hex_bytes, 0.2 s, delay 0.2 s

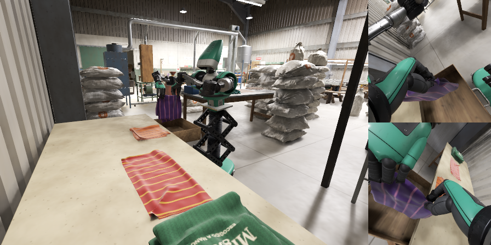R -186 252 1587, 0 100 -3, 48 -3 -88, 0, tips 15 36 125, 22 50 126, 5 51 127, -13 47 121, -27 49 109. L -57 252 1654, -2 100 2, 49 2 -87, 0, tips 12 -38 124, 22 -49 125, 1 -50 126, -12 -48 122, -27 -49 109. Base. Camera 1268, 0 29 96, 100 -1 0

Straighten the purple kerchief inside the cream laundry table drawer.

8067227A6800800800FFF8008008008008008008008008008008008008008008008107227BF800800800FFF800800800800800800800800800800800800800800800800800800
